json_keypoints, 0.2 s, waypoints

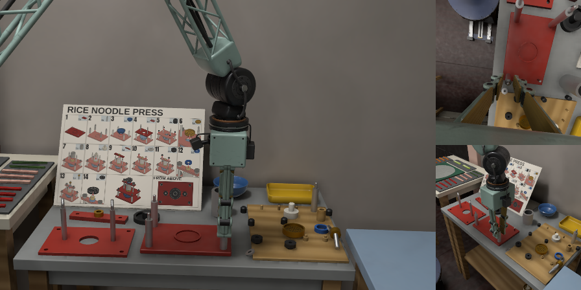R 714 113 839, 0 0 -100, 42 91 0, 30. Camera 194 -965 1406, 40 87 -30, 91 -41 3
{"arm": {"points": [714.7, 113.4, 958.8, 703.8, 90.5, 838.9, 724.7, 136.3, 838.8]}}

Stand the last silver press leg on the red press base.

{"arm": {"points": [714.6, 113.2, 988.8, 702.7, 88.6, 868.9, 725.9, 137.8, 868.8]}}
